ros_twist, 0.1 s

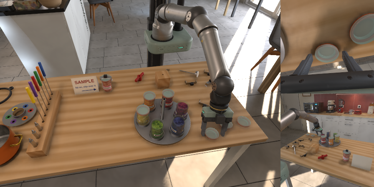R 816 40 22, 33 -6 -94, 18 98 0, 74. Base. Camera 1168 -326 667, -71 10 -70, 15 99 -2

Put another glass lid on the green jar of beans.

twist: {linear: {x: 0.000, y: 0.000, z: 0.000}, angular: {x: 0.00, y: 0.00, z: 0.00}}
gripper: {position: 0.046}
cmd_vel: {linear: {x: 0.000, y: 0.000}, angular: {z: 0.00}}
